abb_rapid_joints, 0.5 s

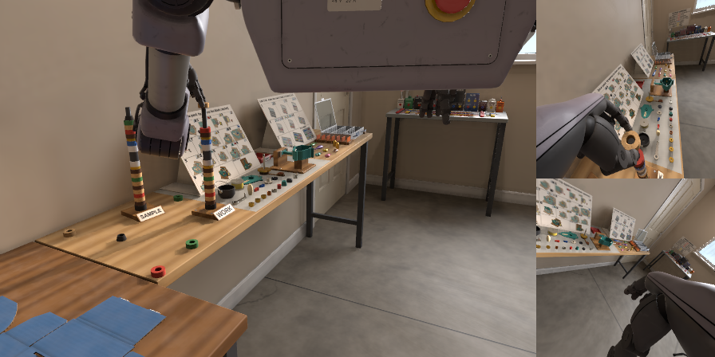R joints -39 132 134 18 -36 119, 465 -290 305, 0 0 -100, 100 0 0, 96, tips 15 -12 123, 26 105 124, 5 106 125, -16 106 122, -40 102 103. L joints 37 17 101 28 -98 27, 614 311 334, 3 -37 -93, -98 -18 4, 15, tips 15 -25 124, 22 -66 126, 5 -43 67, -12 -42 59, -27 -39 54. Torso joints 518. Base. Camera -470 116 445, 95 1 -30, 0 -100 -2
T_ROB_R: MoveAbsJ [-39.2,132.2,134.0,17.6,-35.8,118.7], vmax, fine, tool0;
T_ROB_R: g_MoveTo 96.0;
T_ROB_R: Set_thumb [15.0,-12.0,123.1];
T_ROB_R: Set_index [25.9,105.4,124.4];
T_ROB_R: Set_middle [5.0,106.3,125.3];
T_ROB_R: Set_ring [-16.1,106.2,121.7];
T_ROB_R: Set_little [-39.7,102.0,103.2];
T_ROB_L: MoveAbsJ [36.5,17.2,100.8,28.3,-97.5,26.7], vmax, fine, tool0;
T_ROB_L: g_MoveTo 14.8;
T_ROB_L: Set_thumb [15.0,-24.7,124.1];
T_ROB_L: Set_index [22.1,-65.7,125.6];
T_ROB_L: Set_middle [5.0,-43.5,67.2];
T_ROB_L: Set_ring [-11.6,-41.6,59.4];
T_ROB_L: Set_little [-27.4,-38.7,53.7];
Set_torso [518.2];
Set_base [0.0,0.0,0.0];

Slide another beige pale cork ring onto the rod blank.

T_ROB_R: MoveAbsJ [-39.2,132.3,133.9,17.5,-35.7,118.8], vmax, fine, tool0;
T_ROB_L: MoveAbsJ [31.3,16.5,98.4,27.1,-90.3,24.5], vmax, fine, tool0;
T_ROB_L: g_MoveTo 0.0;
T_ROB_L: Set_thumb [16.0,-30.5,123.1];
T_ROB_L: Set_index [22.1,-61.0,124.5];
T_ROB_L: Set_middle [5.0,-43.5,67.3];
T_ROB_L: Set_ring [-11.7,-41.6,59.5];
T_ROB_L: Set_little [-27.8,-39.5,53.3];
